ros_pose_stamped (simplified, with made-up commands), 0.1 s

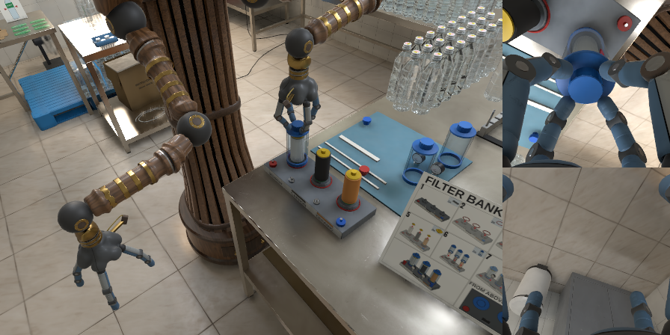R 625 -553 -7, 0 0 -100, 99 -17 0, 195, tips 0 -110 179, 109 0 179, 0 109 179, -109 0 179. L 515 171 222, 0 -1 -100, -8 -100 1, 49, tips 0 35 178, 35 0 179, 0 -34 179, -35 0 180. Base. Camera 1322 -325 924, -68 26 -69, 43 90 -8
right_pose: {position: {x: 0.6248, y: -0.5534, z: -0.0068}, orientation: {x: 0.766, y: 0.643, z: 0.002, w: 0.001}}
right_gripper: {position: 0.1954}
right_thumb: {thumb_x: 0.0000, thumb_y: -0.1096, thumb_z: 0.1789}
right_index: {index_x: 0.1094, index_y: 0.0000, index_z: 0.1790}
right_middle: {middle_x: 0.0000, middle_y: 0.1094, middle_z: 0.1790}
right_ring: {ring_x: -0.1094, ring_y: 0.0000, ring_z: 0.1790}
left_pose: {position: {x: 0.5151, y: 0.1711, z: 0.2215}, orientation: {x: 0.999, y: -0.038, z: 0.002, w: 0.003}}
left_gripper: {position: 0.0493}
left_thumb: {thumb_x: 0.0000, thumb_y: 0.0347, thumb_z: 0.1783}
left_index: {index_x: 0.0348, index_y: 0.0000, index_z: 0.1795}
left_middle: {middle_x: 0.0004, middle_y: -0.0342, middle_z: 0.1791}
left_ring: {ring_x: -0.0347, ring_y: 0.0000, ring_z: 0.1795}
base: {forward: 0.0000, left: 0.0000, turn_left: 0.000}

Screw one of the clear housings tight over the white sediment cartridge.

right_pose: {position: {x: 0.6249, y: -0.5534, z: -0.0069}, orientation: {x: 0.766, y: 0.643, z: 0.001, w: 0.001}}
left_pose: {position: {x: 0.5152, y: 0.1710, z: 0.2215}, orientation: {x: 0.999, y: -0.038, z: 0.002, w: 0.003}}
left_gripper: {position: 0.0309}
left_thumb: {thumb_x: 0.0000, thumb_y: 0.0237, thumb_z: 0.1793}
left_index: {index_x: 0.0238, index_y: 0.0000, index_z: 0.1795}
left_middle: {middle_x: 0.0004, middle_y: -0.0232, middle_z: 0.1791}
left_ring: {ring_x: -0.0271, ring_y: 0.0000, ring_z: 0.1795}
